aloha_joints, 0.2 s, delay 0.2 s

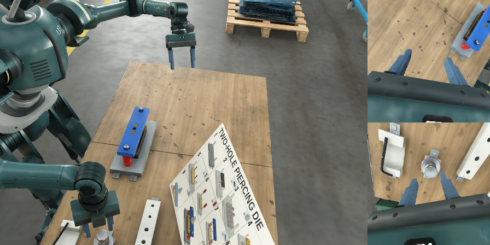R joints 83 56 -84 78 -94 90 -112, 522 -383 98, -1 -1 -100, 72 70 -1, 48. L joints 70 73 -56 104 -78 76 -25, 482 303 212, 32 -44 -84, -81 -58 0, 72. Torso joints 378. Base. Camera 876 -784 925, -24 71 -66, 93 37 6
[1.218, 1.271, -0.978, 1.823, -1.370, 1.318, -0.433, 0.65, 1.451, 0.976, -1.473, 1.360, -1.638, 1.569, -1.961, 0.44, 0.378, 0.000, 0.000, 0.000]

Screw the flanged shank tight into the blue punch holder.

[1.218, 1.271, -0.978, 1.823, -1.370, 1.318, -0.433, 0.65, 1.424, 0.959, -1.479, 1.347, -1.648, 1.538, -1.947, 0.44, 0.378, 0.000, 0.000, 0.000]
